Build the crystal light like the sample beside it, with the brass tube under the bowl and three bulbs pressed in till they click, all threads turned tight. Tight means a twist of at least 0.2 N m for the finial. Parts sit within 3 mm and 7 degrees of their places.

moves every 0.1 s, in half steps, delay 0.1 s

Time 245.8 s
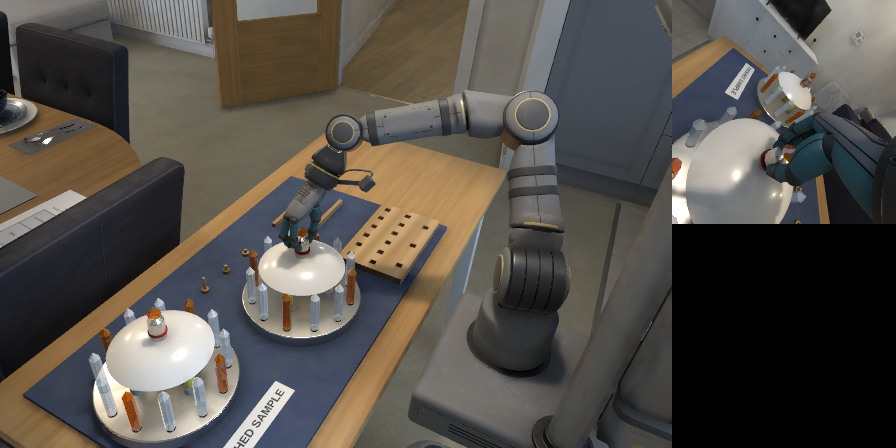C536 R490657449501600501412501453018t512523604i520553605m505554606e587592453

R500498500501642502500e500416309
R500500500500632500500
R500502500498624501500
R500502500498618501500
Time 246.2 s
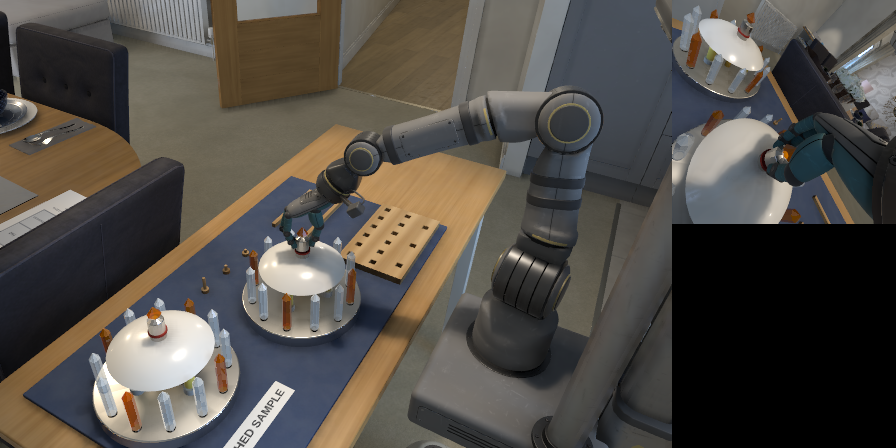C536 R490657448501600501403501523018t512524604i520554605m505555606e587581426

R500502500499614503500
R500500500501622502500
R500498500503632501500
R500498500503644501500
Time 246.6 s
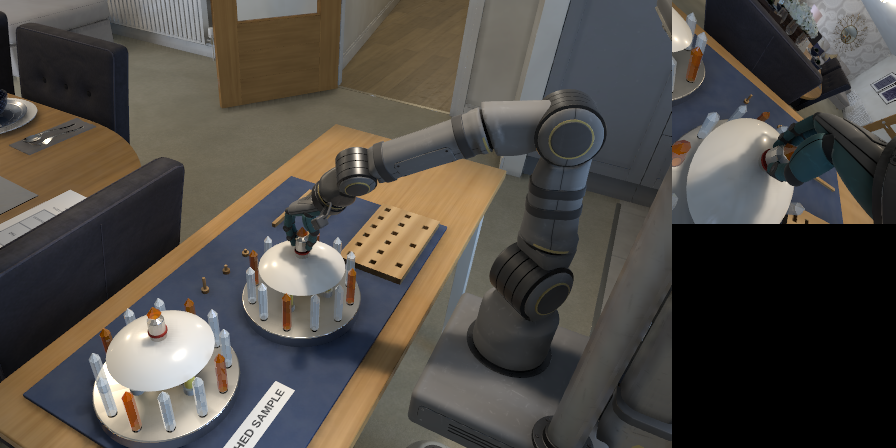C536 R490657449501600499436502576017t512524604i520554605m505555606e580580418

R500498500503650501500e393522445
R500498500503652501500
R499498498504652500500
R499498498504650499500
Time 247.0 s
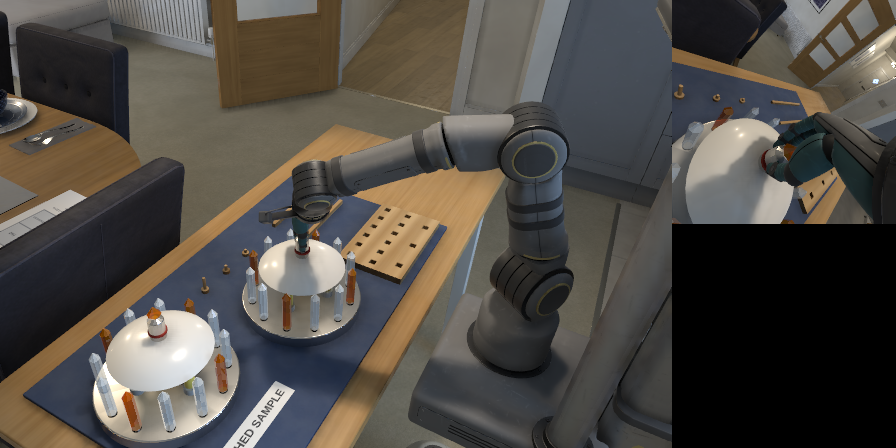C536 R490657449500600499510501599017t513523604i520553605m505554606e563584409

R499498498502650499500
R500498500500648500500
R500498500500648500500
R500498500499616498500
